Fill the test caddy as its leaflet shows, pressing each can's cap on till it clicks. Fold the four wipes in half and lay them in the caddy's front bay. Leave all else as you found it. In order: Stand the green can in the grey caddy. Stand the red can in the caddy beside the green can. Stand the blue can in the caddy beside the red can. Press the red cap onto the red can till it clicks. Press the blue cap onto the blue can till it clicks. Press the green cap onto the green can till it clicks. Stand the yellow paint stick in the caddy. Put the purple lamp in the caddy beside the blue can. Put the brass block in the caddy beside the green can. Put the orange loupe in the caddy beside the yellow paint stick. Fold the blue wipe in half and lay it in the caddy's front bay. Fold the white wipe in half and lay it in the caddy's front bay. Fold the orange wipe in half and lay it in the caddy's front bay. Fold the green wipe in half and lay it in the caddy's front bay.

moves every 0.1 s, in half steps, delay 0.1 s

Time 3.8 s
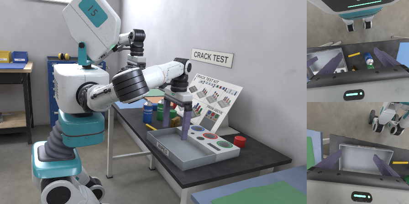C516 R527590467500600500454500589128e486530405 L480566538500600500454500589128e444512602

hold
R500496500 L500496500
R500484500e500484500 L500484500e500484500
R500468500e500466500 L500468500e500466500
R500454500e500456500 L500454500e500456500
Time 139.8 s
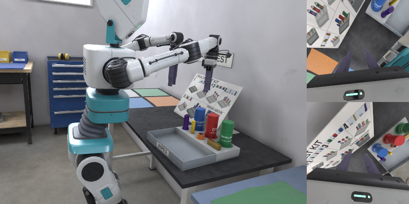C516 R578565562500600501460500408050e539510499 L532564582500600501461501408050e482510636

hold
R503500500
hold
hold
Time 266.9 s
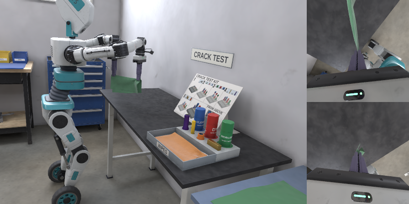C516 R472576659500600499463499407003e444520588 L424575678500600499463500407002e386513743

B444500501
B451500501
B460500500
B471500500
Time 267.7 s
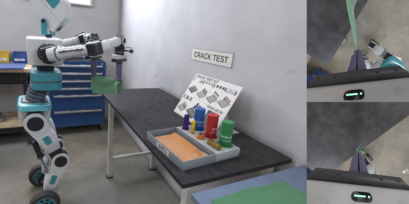C516 R445576645500600499463499407003e420520575 L397575664500600500463500407002e362513731

B500500483
B499500477
R498500497 L499500498 B499500471
R500500497 B500500465
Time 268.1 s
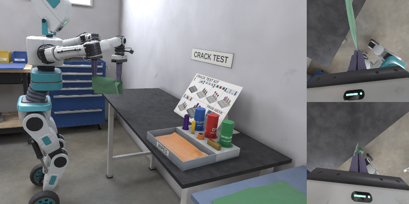C516 R445576637500600499458499409003e415520568 L399575659500600499458500409002e368513727

B500500460
B500500454
L499500498 B499500449
B500500445
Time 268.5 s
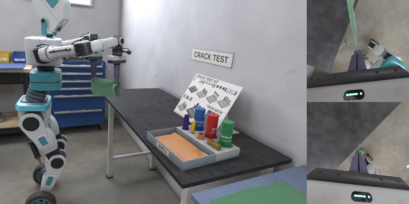C516 R443576620500600500446499416003e403520554 L400576647500600499446500416002e379513718

R499500498 B500500441
B500500436
B500500432
B500500428
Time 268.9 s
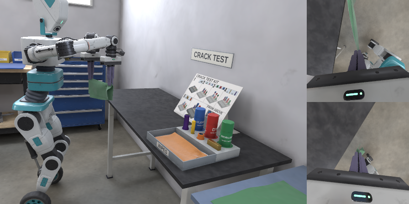C516 R435576595500600500431500427003e384520537 L398576630500600500432500427002e392513702

B500500425
B500500423
R499500498 B500500421
B500500419
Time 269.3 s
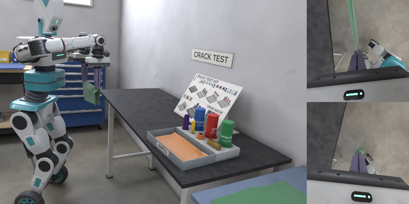C516 R420576567500600500416500445003e356520522 L392576610500600500417500445002e403513681

L499500498 B500500418
B500500417
B500500416
B500500416
